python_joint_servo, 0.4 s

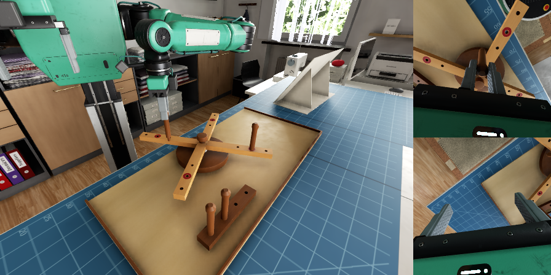R joints 105 23 -86 104 -74 97 -98, 496 -43 343, 0 0 -100, 0 100 0, 110. L joints 80 51 -80 121 -94 95 -42, 474 199 184, 0 0 -100, -93 38 0, 20. Torso joints 769. Base. Camera 1002 101 440, -76 34 -55, 41 91 0
right.servo_j([1.833, 0.410, -1.495, 1.812, -1.291, 1.693, -1.714])
right.gripper.move(0.110)
left.servo_j([1.389, 0.889, -1.398, 2.119, -1.648, 1.655, -0.739])
left.gripper.move(0.020)
torso.move(0.769)
base.move(0.000, 0.000, 0.000)

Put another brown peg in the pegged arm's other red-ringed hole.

right.servo_j([1.833, 0.409, -1.495, 1.810, -1.292, 1.693, -1.715])
left.servo_j([1.371, 0.883, -1.392, 2.294, -1.639, 1.667, -0.559])
left.gripper.move(0.017)
